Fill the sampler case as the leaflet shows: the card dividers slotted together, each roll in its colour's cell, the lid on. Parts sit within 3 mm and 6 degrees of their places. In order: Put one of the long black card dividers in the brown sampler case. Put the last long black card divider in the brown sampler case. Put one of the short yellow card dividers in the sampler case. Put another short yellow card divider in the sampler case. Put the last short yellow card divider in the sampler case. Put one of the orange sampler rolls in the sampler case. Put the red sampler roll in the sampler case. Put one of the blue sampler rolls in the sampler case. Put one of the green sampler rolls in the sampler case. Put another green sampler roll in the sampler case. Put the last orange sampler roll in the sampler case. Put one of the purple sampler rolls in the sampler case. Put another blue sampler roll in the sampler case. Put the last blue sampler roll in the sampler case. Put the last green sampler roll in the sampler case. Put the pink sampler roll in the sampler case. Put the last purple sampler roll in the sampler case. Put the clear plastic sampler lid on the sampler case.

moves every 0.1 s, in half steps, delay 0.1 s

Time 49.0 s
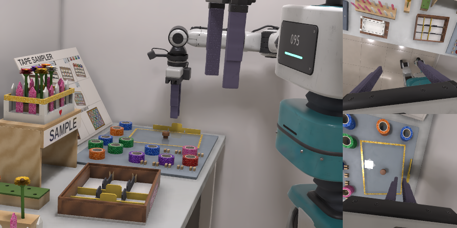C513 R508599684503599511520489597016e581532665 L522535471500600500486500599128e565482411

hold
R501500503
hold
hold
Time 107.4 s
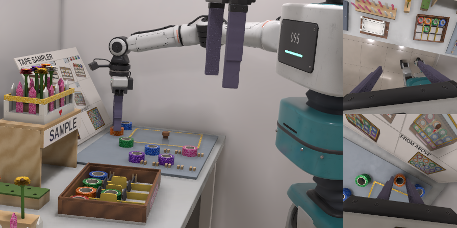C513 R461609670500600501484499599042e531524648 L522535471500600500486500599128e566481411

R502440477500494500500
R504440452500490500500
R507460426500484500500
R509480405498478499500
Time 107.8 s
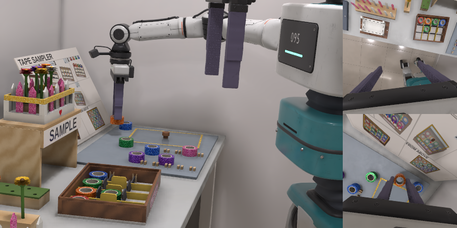C513 R461597662499600501478499598042e536519652 L522535471500600500486500599128e566481411

R506490395499474497500e504484500
R507492393499474497500
R507490393498476499500
R509490394498476499500
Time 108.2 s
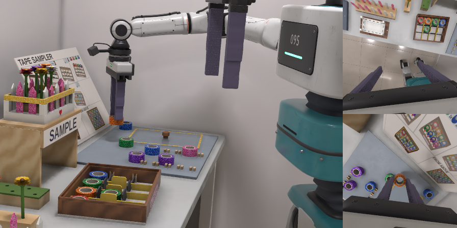C513 R462594640500600501460499592042e536517651 L522535471500600500486500599128e566482411

R508492396498474499500
R508492396498474499500
R509494394498476499500e471488476
R507496393498476499500e465488469
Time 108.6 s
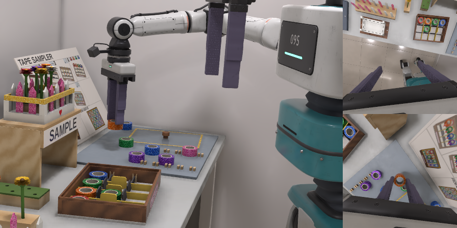C513 R464593617499600501443499582042e531515647 L522535471500600500486500599128e566481411

R507498393500474500500e461490463
R509500394500476500500e458492458
R508500396498476499500e461492457
R506500395498474499500
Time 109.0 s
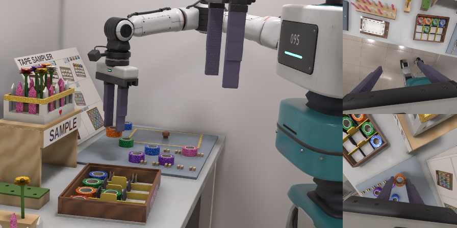C513 R466592593500600501429499571042e522513639 L522535471500600500486500599128e566481411

R507504393498474499500
R507506393500476500500
R506506395500476500500e461498435
R508508396498476499500e463496430
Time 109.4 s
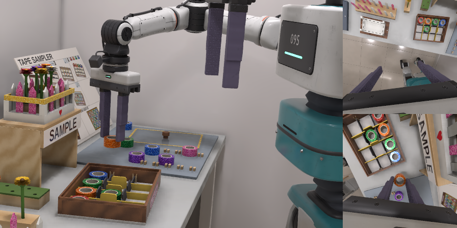C513 R467593570500600501417499556042e513513625 L522535471500600500486500599128e566481411

R508510396498476499500
R506510395499474502500
R507512393499474502500
R508514396500476500500e478508414
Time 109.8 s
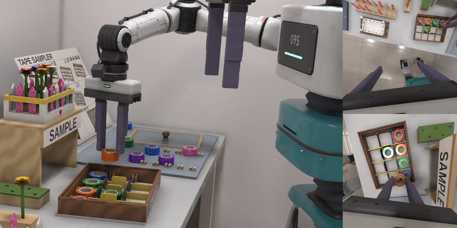C513 R469595547500600501408500539042e506515608 L522535471500600500486500599128e566482411

R506512395498476499500e483510412
R506512395497476501500e489510412
R507512400499476502500
R507512410499478502500
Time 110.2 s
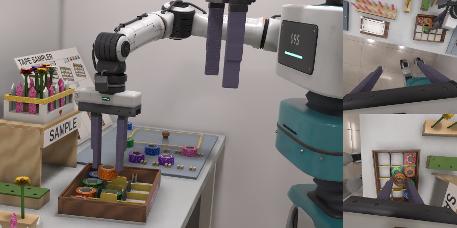C513 R470598524500600501402500521042e503517587 L522535471500600500486500599128e566481411

R505510431499484502500
R503504454497490501500
R501502477
R500500494500498500500
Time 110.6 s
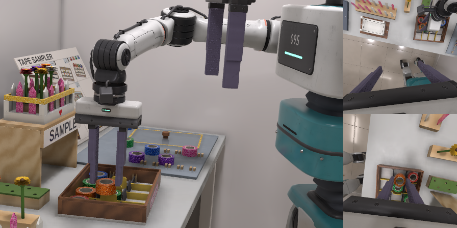C513 R471600511500600500401500510042e503520577 L522535471500600500486500599128e566481411

R500500500
hold
R499502502
R501514503
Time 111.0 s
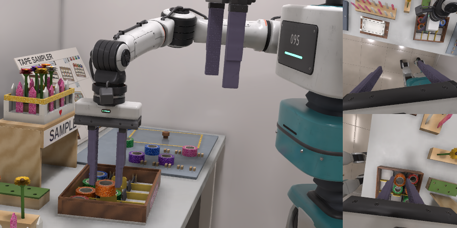C513 R471600510500600501400500510042e504520577 L522535471500600500486500599128e566481411

R501528503497500501500
R501534503
R502532501
R500524500
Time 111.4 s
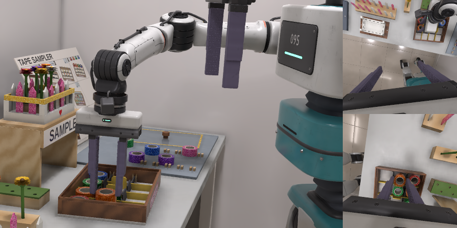C513 R472606511500600500400500510042e503523578 L522535471500600500486500599128e566482411

R500518500500500500510e499504491
R500512500500500500505
hold
hold
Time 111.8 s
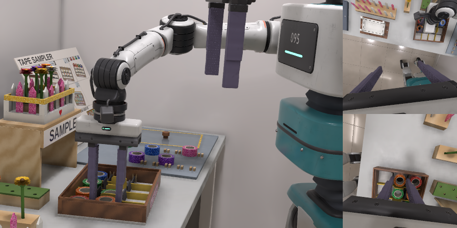C513 R472609511500600500400500510052e503524577 L522535471500600500486500599128e566481411

hold
hold
hold
hold
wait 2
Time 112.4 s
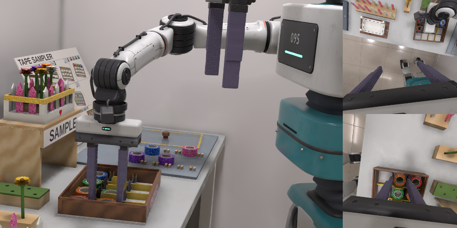C513 R472609511500600500400500510047e503524577 L522535471500600500486500599128e566481411

R500496500
R500476500
R502456507
R505454536500496500500
R507462569501494498500
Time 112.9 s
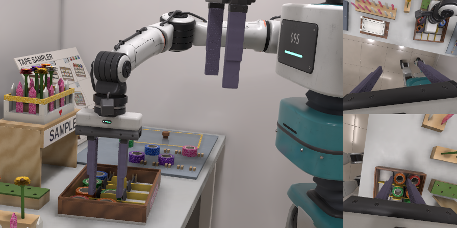C513 R472603512499600499400499509047e503520582 L522535471500600500486500599128e566481411

R509476592501492498500e500474588
R510484601500492500510e507474597
R511488603501492498500
R511490603501492498500
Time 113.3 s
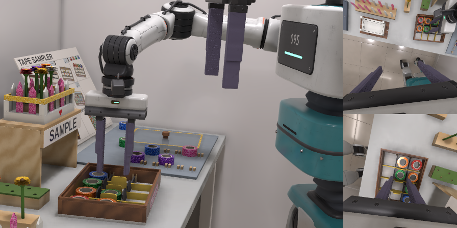C513 R474598532499600499400499504047e505515603 L522535471500600500486500599128e566481411

R511496603501492498500
R511498603503492499500
R511502603503490499500e536496583
R511506603501490498500e542498581
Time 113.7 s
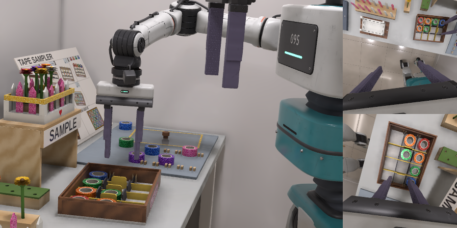C513 R477597555499600500400499497057e512515623 L522535471500600500486500599128e566482411

R511510603501492498500e547504578
R511514603500492500500e551508573
R510516601502492501500
R510518601503492499500
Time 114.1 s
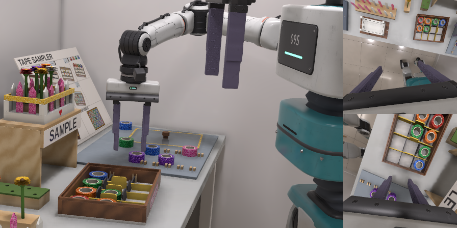C513 R479599577499600499400499490057e523516640 L522535471500600500486500599128e566482411

R512520597501492498500
R511518588500494500500
R506514567502496501500
R504508545503496499500
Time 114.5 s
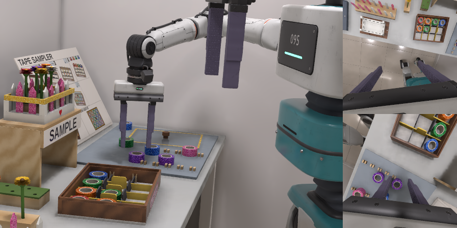C513 R482603597499600499401499485057e534519650 L522535471500600500486500599128e566482411

R502504522
R500500506500500500500
R500500500
hold
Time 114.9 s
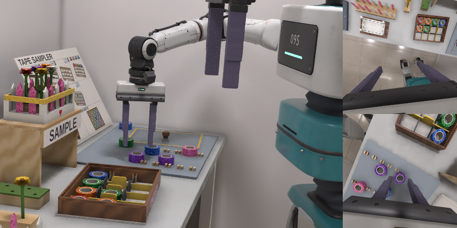C513 R482604602500600500401500484057e536520652 L522535471500600500486500599128e566482411

hold
hold
R498514499
R498526499e490498492
R498528499e488500491
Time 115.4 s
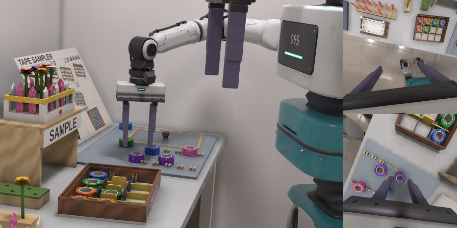C513 R482606601500600500401500484057e535520651 L523535471500600500486500599128e566482411

R498522499
R502514501500500500500
hold
hold
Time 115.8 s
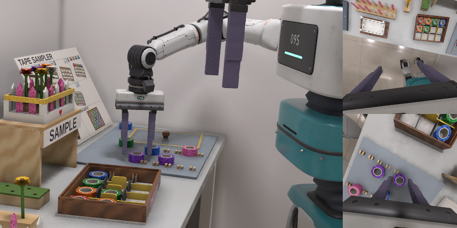C513 R482610601500600500401500484057e534520650 L522535471500600500486500599128e566481411

R500500500500500500480
hold
hold
hold
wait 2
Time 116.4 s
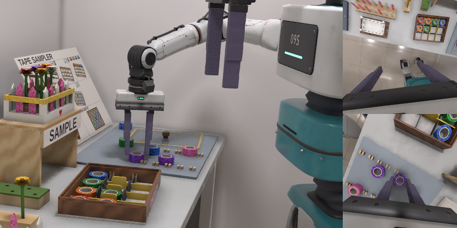C513 R482610601500600500401500484042e534520650 L522535471500600500486500599128e566482411

R500488500500500500494
R500468500
R499450491
R498438478501502498500
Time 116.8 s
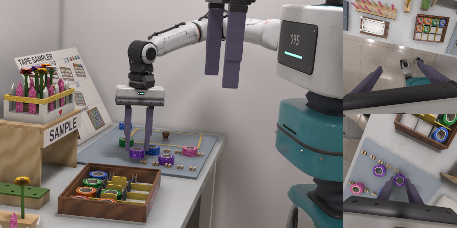C513 R482604601500600500401500484041e535519651 L522535471500600500486500599128e566481411

R493446452501508498500
R490466425500512500500
R489486408500514500500e442482445
R488496403500514500500
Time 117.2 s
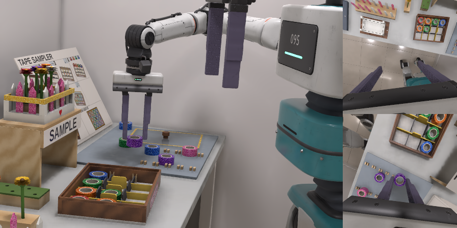C513 R480595586500600500400500492041e526515643 L522535471500600500486500599128e566481411

R488500403500514500500
R488508403500516500500
R489514408499514502500
R489516412497512501500e460502433
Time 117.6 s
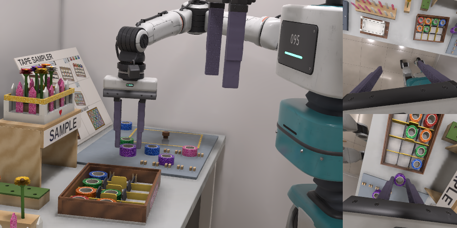C513 R477597565500600501400500503041e514515628 L522535471500600500486500599128e566481411

R491514428497512501500
R494510450500508500500
R496506473499504502500
R500502489
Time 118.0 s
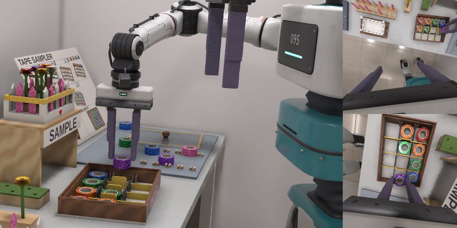C513 R475599554500600501400500509041e509515618 L522535471500600500486500599128e566481411

R501500498
hold
hold
R499516502
R501530503499502497500
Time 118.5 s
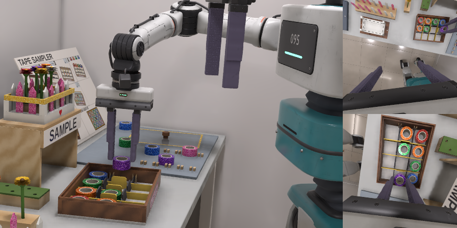C513 R475599553500600500400500509041e509516618 L522535471500600500486500599128e566481411

R501536503
R500532500
R501528498
R500520500499500502510
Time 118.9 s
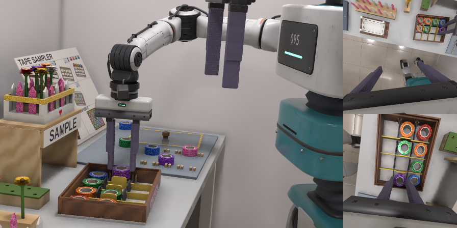C513 R476607554501600500401501510041e509520618 L522535471500600500486500599128e566481411

R500512500499500502505
hold
hold
hold
